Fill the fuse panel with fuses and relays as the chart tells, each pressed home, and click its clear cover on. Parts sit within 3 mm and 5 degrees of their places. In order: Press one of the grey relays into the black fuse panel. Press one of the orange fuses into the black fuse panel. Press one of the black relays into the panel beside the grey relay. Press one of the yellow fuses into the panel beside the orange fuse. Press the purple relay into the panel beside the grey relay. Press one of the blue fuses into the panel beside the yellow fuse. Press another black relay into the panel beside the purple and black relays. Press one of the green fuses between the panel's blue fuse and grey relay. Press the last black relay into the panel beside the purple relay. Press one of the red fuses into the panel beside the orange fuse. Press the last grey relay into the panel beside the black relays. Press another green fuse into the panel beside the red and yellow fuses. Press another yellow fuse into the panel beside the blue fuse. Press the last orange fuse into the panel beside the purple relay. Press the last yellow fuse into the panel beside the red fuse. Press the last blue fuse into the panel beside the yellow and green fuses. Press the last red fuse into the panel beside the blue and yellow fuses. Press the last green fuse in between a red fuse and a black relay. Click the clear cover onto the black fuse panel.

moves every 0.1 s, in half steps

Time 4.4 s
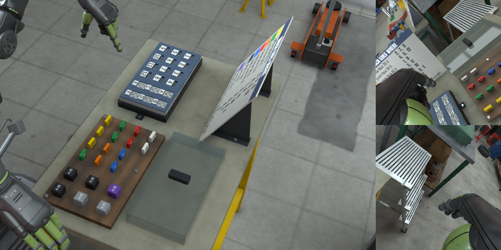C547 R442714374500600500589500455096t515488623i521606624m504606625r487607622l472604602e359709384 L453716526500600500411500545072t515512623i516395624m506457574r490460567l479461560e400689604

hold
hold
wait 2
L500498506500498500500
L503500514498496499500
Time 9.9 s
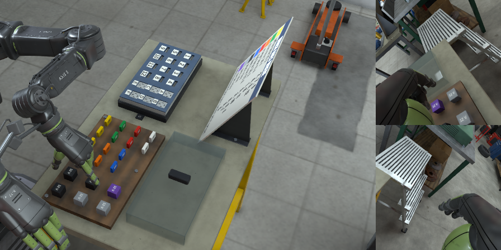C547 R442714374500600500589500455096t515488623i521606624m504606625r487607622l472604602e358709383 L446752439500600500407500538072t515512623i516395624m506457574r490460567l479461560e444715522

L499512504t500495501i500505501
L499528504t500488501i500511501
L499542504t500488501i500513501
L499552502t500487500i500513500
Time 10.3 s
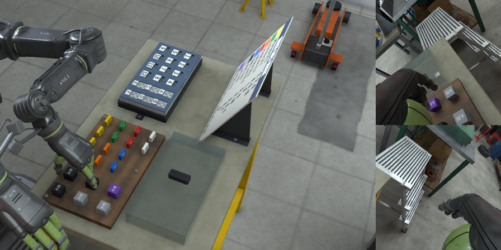C547 R442714374500600500589500455096t515488623i521606624m504606625r487607622l472604602e358709383 L446758439500600500407500538056t515502624i516405625m506457574r490460567l479461560e445718522

L499552502t500488500i500513500
L499546504t500487500i500513500
L497534503t500492500i500507500r500500499
L499520502t501474496i501525496m500500498r500500497l500500498e501508498
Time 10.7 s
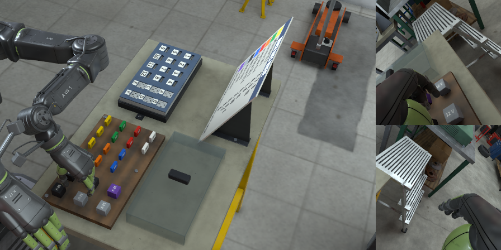C547 R442714374500600500589500455096t515488623i521606624m504606625r487607622l472604602e358709383 L446768439500600500407500538035t515488624i516420625m506457574r490460566l479461560e447724522

L499508502t500497500i500502500m500500501r500500499l501500500e499498497
Lt501490499i501510499m500500499
L499498504500500500500t499509502i499489502m500500501r500500501l500500501
Lt499506501r500500501
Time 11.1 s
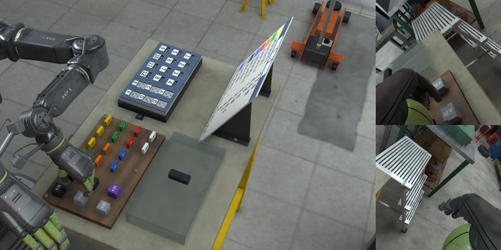C547 R442714374500600500589500455096t515488623i521606624m504606625r487607622l472604602e358709383 L446769439500600500407500538020t516478624i516430625m506457573r490460566l479461559e447724522

hold
L499498502t500503500
L499500502t500493500i500506500
L502510501i500506500
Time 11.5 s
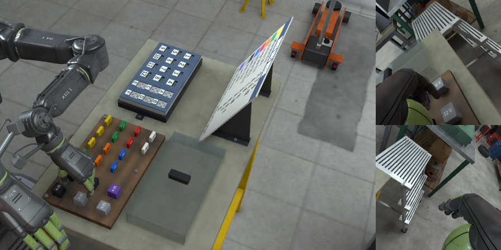C547 R442714374500600500589500455096t515488623i521606624m504606625r487607622l472604602e358709383 L446770439500600500407500538028t515483625i515423626m506457574r490460566l478461559e447724522

L503522499i500506500
L502530501t500495500i500506500
L501530503t500495500i500506500
L499522502t500495500i500506500
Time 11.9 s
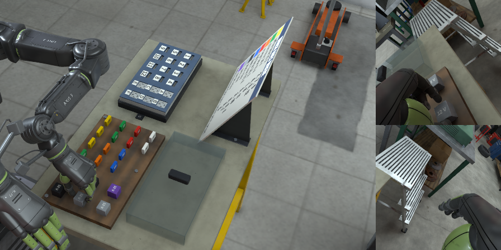C547 R442714374500600500589500455096t515488623i521606624m504606625r487607622l472604602e358709383 L447776439500600500407500538016t515475625i515431626m506457574r490460566l478461559e447728522

L499512502t500495500i500506500
L499504504t500499499i500502499
Lt501491497i501509497m500500499r500500499l501500499
Lt501484495i502517495m500500497r500500497l501500497
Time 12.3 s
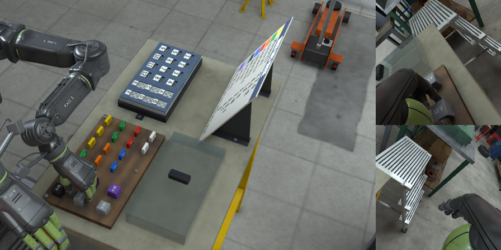C547 R442714374500600500589500455096t515488623i521606624m504606625r487607622l472604602e358709383 L447778439500600500407500538013t515473624i515434625m506457574r490460566l478461559e447729522

L499496502t502478493i503522493
L499480502m500500497r500500497
L499460502m500500497r500500497l501499498
L503438508m500500497l501499498
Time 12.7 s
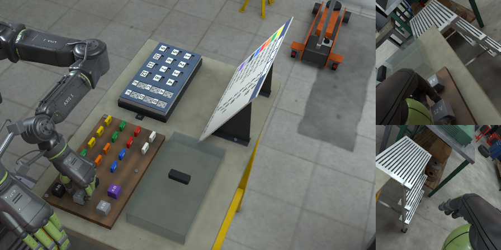C547 R442714374500600500589500455096t515488623i521606624m504606625r487607622l472604602e358709383 L447774439500600500407500538011t515472624i515435625m506456570r490460562l479461556e447727522

L510426519m500500497r500500497l500499498e499460519
L523430546e505460545
L536442571m500500497r500499497l500500498
L547464588
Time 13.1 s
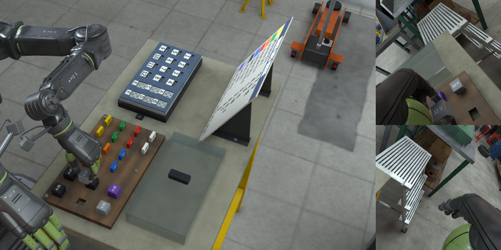C547 R442714374500600500589500455096t515488623i521606624m504606625r487607622l472604602e358709384 L452759447500600500407500538011t515472624i515435625m506456567r490460559l479460554e448719532

L550486596m500500497r500499498l500499498
L550496596
L550498596502500501500m500499498r500499498l500499498
L550498596e493510597
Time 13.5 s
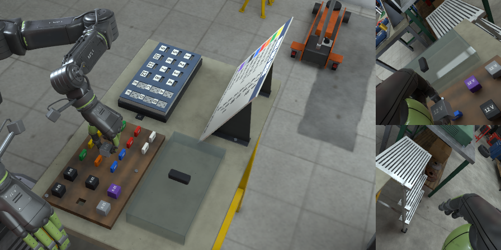C547 R442714374500600500589500455096t515488623i521606624m504606625r487607622l472604602e358709384 L463758469500600500407500538012t515472624i515435625m507456564r490459557l478459552e450722554

L552498596e487510596
L551498594m500499499r499498499e482514592
L551498594e477514584
L550498596
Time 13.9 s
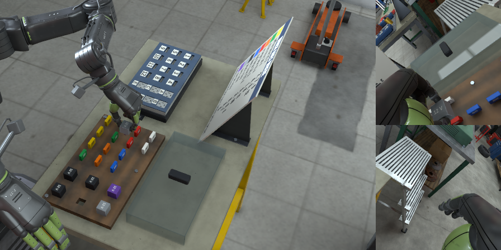C547 R442714374500600500589500455096t515488623i521606624m504606625r487607622l472604602e358709384 L475758490500600500407500538012t515472624i515435625m507455563r490457556l478459551e446725574

L550498596
L551498594
L551498594
L550498596
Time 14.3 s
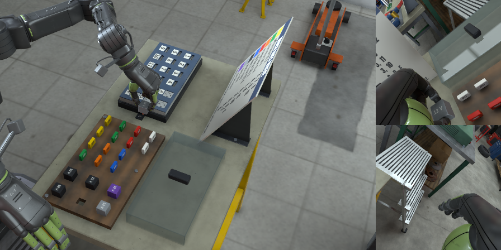C547 R442713374500600500589500455096t515488623i521606624m504606625r487607622l472604602e358709384 L486758511500600500408500538012t515472624i515435625m507455563r490457556l478459551e439729590

L550498596
L551500594e468502541
L550502591e471500536
L540506577e480506524
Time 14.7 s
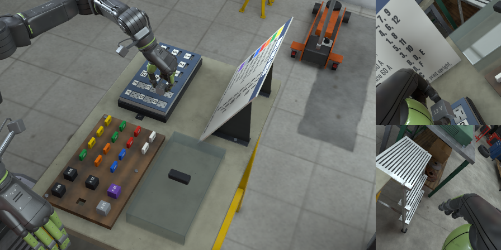C547 R442713374500600500589500455096t515488623i521606624m504606625r487607622l472604602e358709384 L498758532500600500407500538012t515472624i515435625m507455563r490457556l478459551e431731600

L527516556
L515520532
L506518513
L499510502
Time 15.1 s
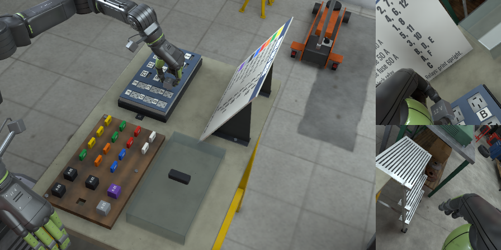C547 R442713374500600500589500455096t515488623i521606624m504606625r487607622l472604602e358709384 L502763540500600500408500538012t515472624i515435625m507455563r490457556l478459551e429733603

hold
hold
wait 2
L496496499
L495496496
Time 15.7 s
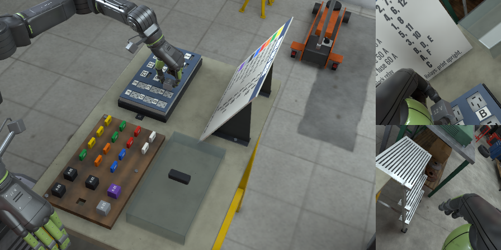C547 R442713374500600500589500455096t515488623i521606624m504606625r487607622l472604602e358709384 L502763540500600500407500538012t515472624i515435625m507455563r490457556l478459551e429733603

L497496497
hold
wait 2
L497502497t503469488i506529487
L497510497t504464485i507534484
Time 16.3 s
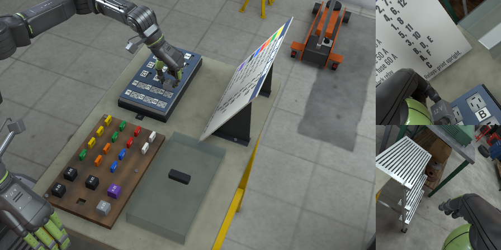C547 R442713374500600500589500455096t515488623i521606624m504606625r487607622l472604602e358709384 L502764539500600500407500538012t515472624i515435625m507455563r490457556l478459551e429733603

L497518497t504463484i507535483
L496522499
L497526501i507535483
L497530501
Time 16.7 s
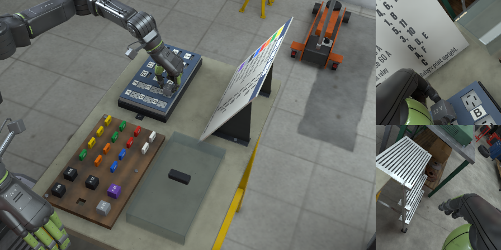C547 R442713374500600500589500455096t515488623i521606624m504606625r487607622l472604602e358709384 L502769539500600500407500538011t515471624i515435625m507455563r490457556l478459551e428734604

L496534500
L494544504
L496542505
L499536508
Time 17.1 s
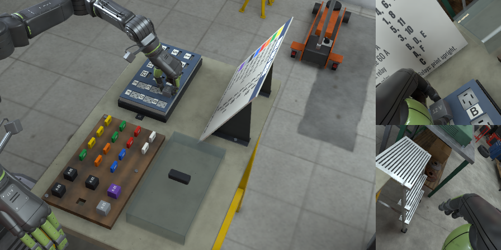C547 R441713374500600500589500455096t515488623i521606624m504606625r487607622l472604602e359709384 L502771539502600499407503538011t513470624i515435625m507455563r490457556l478459551e427735604

L499518502
L497504501
L497502501
L497502501501500503500
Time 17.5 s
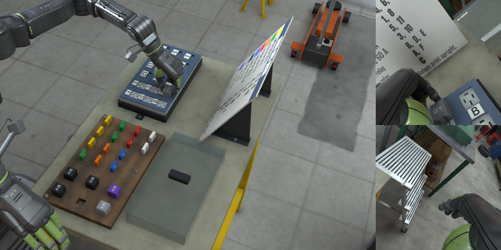C547 R442714374500600500589500455096t515488623i521606624m504606625r487607622l472604602e359709384 L502771539501600500407501538011t514471624i515435625m507455563r490457556l478459551e428735604

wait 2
L496500500t504472489i505528489
L496496500t501490498i501510498
L497492501t500501500i500499500
L496486499t500503500i500497500
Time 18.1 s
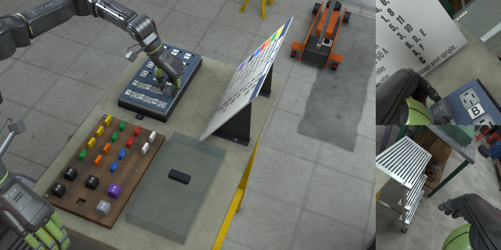C547 R442714374500600500589500455096t515488623i521606624m504606625r487607622l472604602e358709384 L502771539500600500407500538013t514472624i515433626m507455562r490457556l478459551e428735604

L495470496t500505500i500496500
L489456489t501507500i500495500m500501505r500502504l500500503
L472460467t501505500m500502507r500501503l500501503
L456472443t501502500i500499500m500501508r500502507l501502506
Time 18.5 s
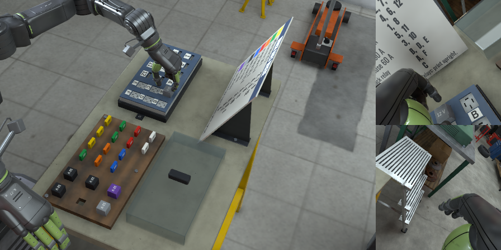C547 R442713374500600500589500455096t515488623i521606624m504606625r487607622l472604602e358709384 L499764536500600500407500538021t514478624i515428626m507456567r490458558l478459553e429734602

L447482429m500500506r500500504l500501504
L440492424m500500505r500501503l500500503e521486474
L436496418m500500502r500500502l500500502e526486467
L435496420m500500502r500500502e528486462
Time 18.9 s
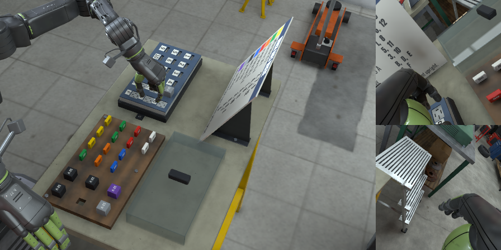C547 R442713374500600500589500455096t515488623i521606624m504606625r487607622l472604602e358709384 L487762519500600500407500538021t515478624i515428626m507456573r490459563l478460557e434731597

L435498420r500500502
L436498418r500500502l501500501
L436498418
L437498421r500501501
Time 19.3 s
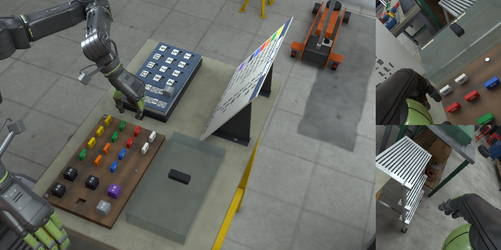C547 R442713374500600500589500455096t515488623i521606624m504606625r487607622l472604602e358709384 L473762501500600501407500538021t515478624i515428626m507456574r490459565l479460559e441729586

L437502421l500501501e532482427
L440512424
L454526443
L469536464
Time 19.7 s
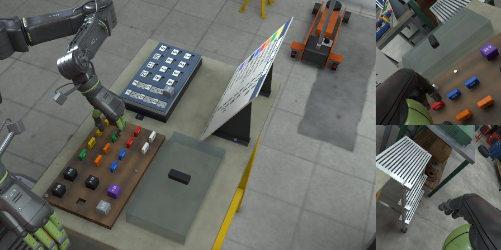C547 R442714374500600500589500455096t515488623i521606624m504606625r487607622l472604602e358709384 L461765485500600501407500538021t515478624i515428626m507456574r490460566l478461560e447727571

L484534485
L494526498
L499512502
hold
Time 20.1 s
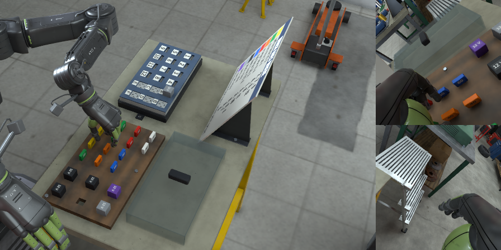C547 R442714374500600500589500455096t515488623i521606624m504606625r487607622l472604602e358709384 L459771483500600500407499538021t515478624i515428626m507456574r490460566l478461560e448729568

hold
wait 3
L501500503
hold
hold
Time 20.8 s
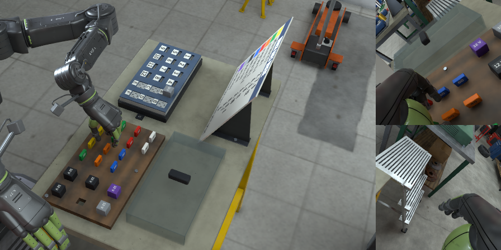C547 R442714374500600500589500455096t515488623i521606624m504606625r487607622l472604602e358709384 L459771484499600501407499538021t515478624i515428626m507456574r490460566l478461560e448730569

hold
L497512503t500496500i500506500
L496526505
L497528503t500496500i500507499
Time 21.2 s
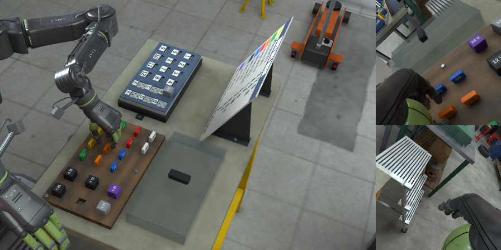C547 R442714374500600500589500455096t515488623i521606624m504606625r487607622l472604602e358709384 L459775484499600501407499538015t515475624i515433626m507456574r490460566l478461560e448731569

L497522501t500496500i500507499
L497512501i500506500
Lt500496500
L499498502t500496500i501504500
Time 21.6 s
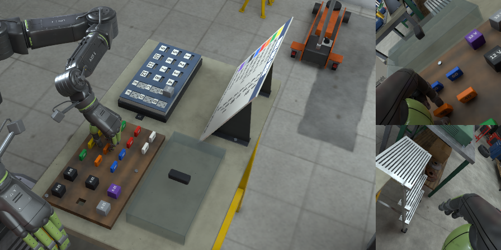C547 R442714374500600500589500455096t515488623i521606624m504606625r487607622l472604602e358709384 L459778484499600500407499538008t515471624i515439626m507456574r490460566l478461560e448733569

Lt500496500i501506500
Lt500496500
Lt500496500i500505500
Lt500496500i501506500
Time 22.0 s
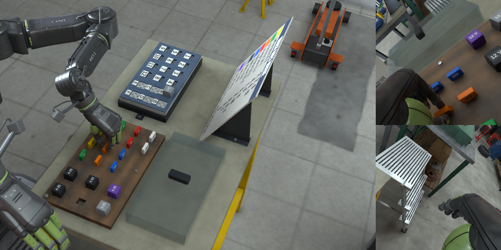C547 R442714374500600500589500455096t515488623i521606624m504606625r487607622l472604602e358709384 L459778484500600500407499538002t515467624i516444626m507456574r490460566l478461560e448733569

Lt500498500i500501500
Lt500496499i501505498
Lt500492497i501509496m500500497r500499498l501499498
Lt501489496i502512495r500500497l501499497
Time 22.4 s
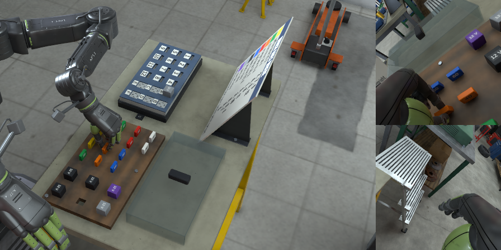C547 R442714374500600500589500455096t515488623i521606624m504606625r487607622l472604602e358709384 L459778484500600500407499538000t515466624i516446625m507456573r490460565l479461559e448733569

L497496501m500500497
L497480501t501489497i502512496m500500497r500500497l501500497
L499460502m500500497r500500497e498476499
L502442505m500500497l501500498e496466505
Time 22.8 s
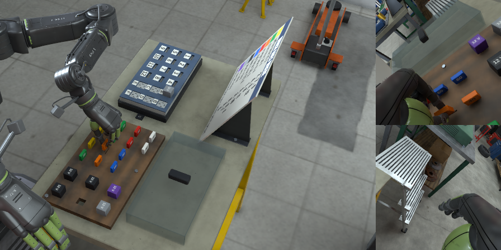C547 R442713374500600500589500455096t515488623i521606624m504606625r487607622l472604602e358709384 L459772484500600501407499538000t515465624i516446626m507456569r490460561l479460555e448730569

L507432514m500500497r500500497l500500498
L523432539
L537442562m500500497r500499497l500500498
L546462579
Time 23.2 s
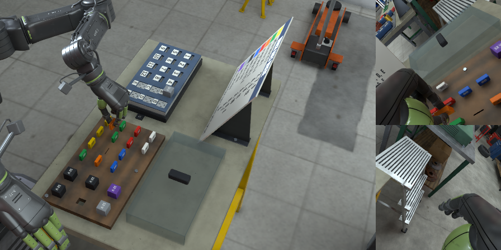C547 R442714374500600500589500455096t515488623i521606624m504606625r487607622l472604602e358709384 L465759494500600500407500538000t515465624i516446626m507456566r490460558l479460553e445726577

L550482585m500500497r500499498l500499498
L552494590500498500500
L553498588
L553500588m500499499r500499499l500499499
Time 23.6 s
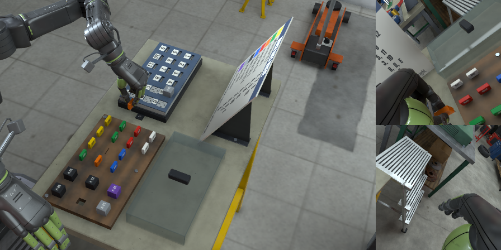C547 R442713374500600500589500455096t515488623i521606624m504606625r487607622l472604602e358709384 L477758514499600500407499537000t515465624i516446626m507456563r490459557l478459552e437729593

L553500588e459510554
L551498587501498498500e459504548
L551496587r499498499
L551498587
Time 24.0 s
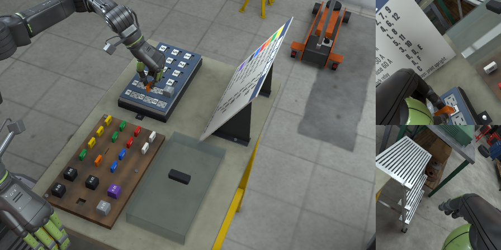C547 R442713374500600500589500455096t515488623i521606624m504606625r487607622l472604602e359709384 L489758533500600500407500536000t515465624i516446626m507455563r490457556l478459551e428731603

L552498586
L551498587
L549498587500498500500
L551498587
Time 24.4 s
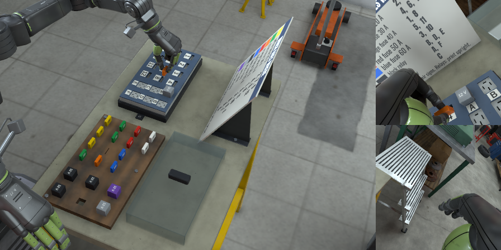C547 R442713374500600500589500455096t515488623i521606624m504606625r487607622l472604602e359709384 L501758553499600500407500536000t515465624i516446626m507455563r490457556l478459551e423733608

L552498586
L551496587
L550496585
L550500585501498498500
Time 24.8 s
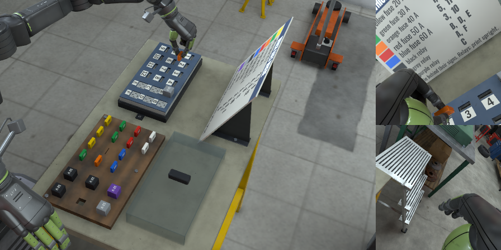C547 R442713374500600500589500455096t515488623i521606624m504606625r487607622l472604602e359709384 L513758572499600499407500535000t515465624i516446626m507455563r490457556l478459551e424734608

L549504582e519490484
L541510570
L529516551
L514522529
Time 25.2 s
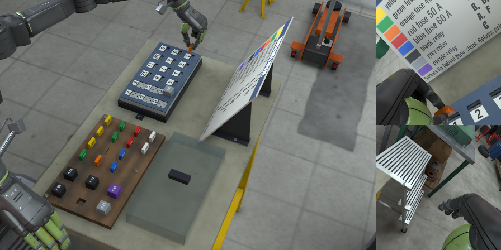C547 R442714374500600500589500455096t515488623i521606624m504606625r487607622l472604602e358709383 L521762586500600499406500535000t515465624i516446626m507455563r490457556l478459551e427733604

L504518510
L499510502
hold
hold
hold
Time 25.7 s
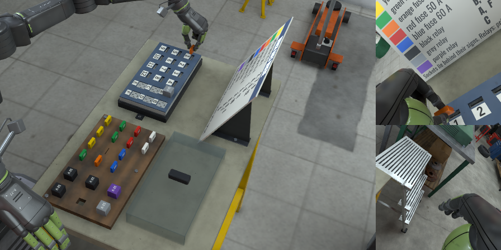C547 R442713374500600500589500455096t515488623i521606624m504606625r487607622l472604602e358709383 L522764587500600500406500535000t515465624i516446626m507455563r490457556l478459551e427734604

hold
L496496499
L495494496
hold
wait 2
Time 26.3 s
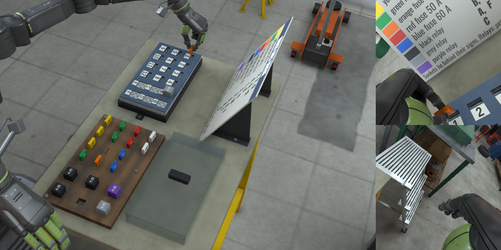C547 R442713374500600500589500455096t515488623i521606624m504606625r487607622l472604602e358709383 L522764586500600500406500535000t515465624i516446626m507455563r490457556l478459551e427734605

L500506500
L500514500
L500520500
L498520499
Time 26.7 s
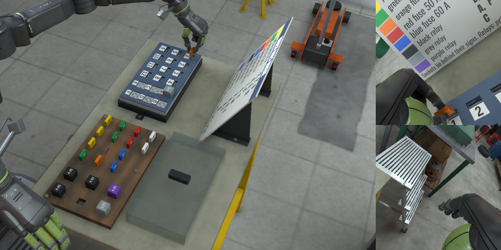C547 R442713374500600500589500455096t515488623i521606624m504606625r487607622l472604602e358709383 L522767587500600500406500535000t515465624i516446626m507455563r490457556l478459551e427734605

L496518499
L496516500t502490497
L497508501
hold
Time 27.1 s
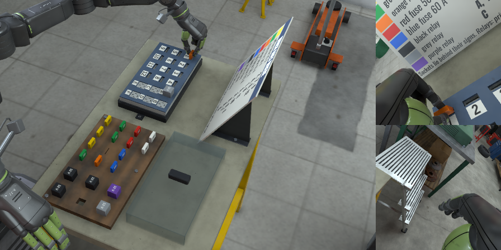C547 R442713374500600500589500455096t515488623i521606624m504606625r487607622l472604602e358709383 L522770586501600499406501535000t515465624i516446626m507455563r490457556l478459551e427735605

hold
hold
L497508501t503486495i503515494r500500501
L499512502t504475489i505525487m500500501r500501501l501500501
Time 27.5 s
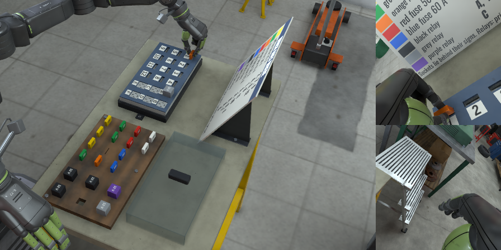C547 R442713374500600500589500455096t515488623i521606624m504606625r487607622l472604602e358709384 L522770586501600499406501535000t515465624i517447626m507455563r490457556l478459551e427735605

L499526504t505465483i507534479
L497536503
L494538504t504466483i507534479m500500499r500499499
L496542505l500500499
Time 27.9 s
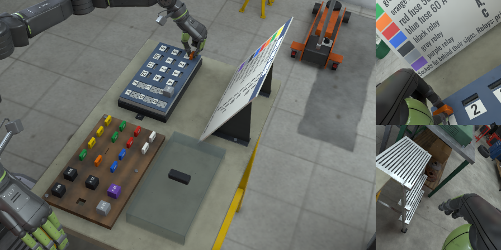C547 R441713374500600500589500455096t515488623i521606624m504606625r487607622l472604602e358709384 L522771586502600499406503534000t515464623i516447625m507455564r490457557l478459552e426736606

L497542503
L497534503
L499520502
L499504502
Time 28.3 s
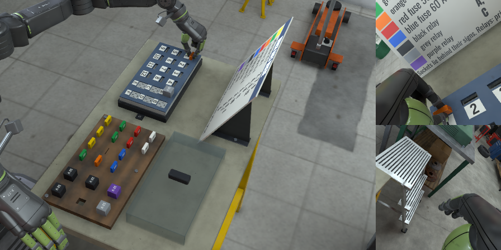C547 R441713374500600500589500455096t515488623i521606624m504606625r487607622l472604602e358709384 L522772586502600499406502534000t515464623i516447625m507455563r490457556l478459551e426736605

L497502501
L497502501501500503500
hold
hold
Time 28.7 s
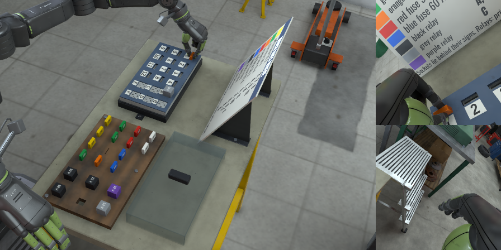C547 R442713374500600500589500455096t515488623i521606624m504606625r487607622l472604602e358709384 L522772586500600499406500535000t515464624i517447625m507455563r490457556l478459551e427736605

L497500501t503473488i505527485
L497496501t501490497i502510496
L497492501t500501500i500499500
L496484500t500503500i499497500
L494466498t500505500i499496500
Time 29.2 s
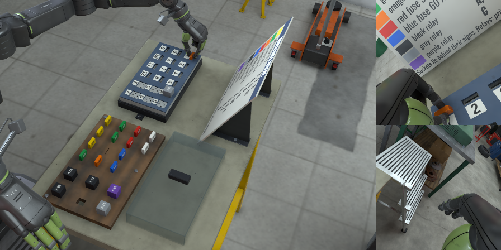C547 R442714374500600500589500455096t515488623i521606624m504606625r487607622l472604602e358709384 L522771587499600500406500535002t515466624i516445626m507455563r490457556l478459551e427736605

L489452489t500516500i499481499m500501505r500502503l500501503
L476456464i499479499m500501504r500504505
L461466441t500510500i499485499m500501508r500501505l501502506
L448480425i500495500m499501507r500501503l501501503
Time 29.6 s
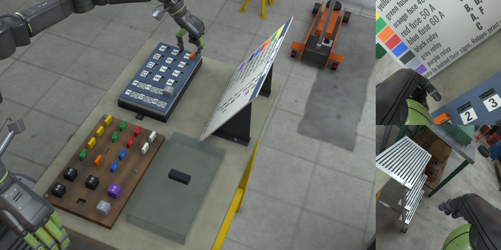C547 R442713374500600500589500455096t515488623i521606624m504606625r487607622l472604602e358709383 L517763580500600500406500535025t515481624i515425625m507456568r490460560l478460554e425734607

L441490416i500500501m499500506r500500502
L440494413500502500500r500500502l500500502
L441496411m500500502r500500502
L440498413r500500502e496494500
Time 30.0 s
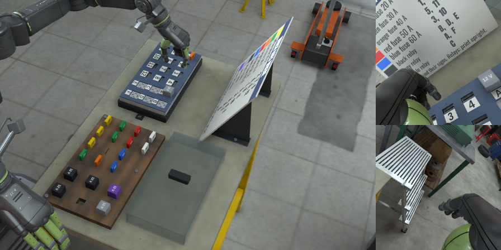C547 R442713374500600500589500455096t515488623i521606624m504606625r487607622l472604602e358709384 L505762561500600500406500535026t515481624i515425626m506457573r490459563l478461557e422735609

L438498413r500500502l501500502e501494498
L440496413r500500502e507492492
L441498411r500500502e516494487
L439496411l500500501
